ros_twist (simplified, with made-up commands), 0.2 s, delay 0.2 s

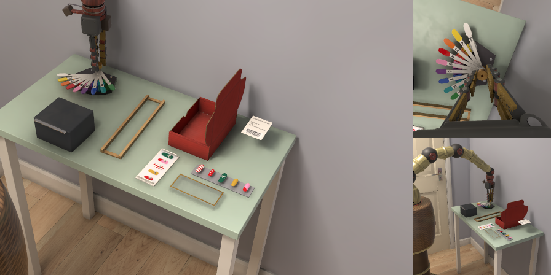R 770 243 65, 0 0 -100, 91 42 0, 24. Camera -262 -800 1043, 65 39 -66, 57 -82 8

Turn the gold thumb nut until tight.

twist: {linear: {x: 0.000, y: 0.001, z: 0.000}, angular: {x: 0.00, y: 0.00, z: -1.02}}
gripper: {position: 0.000}
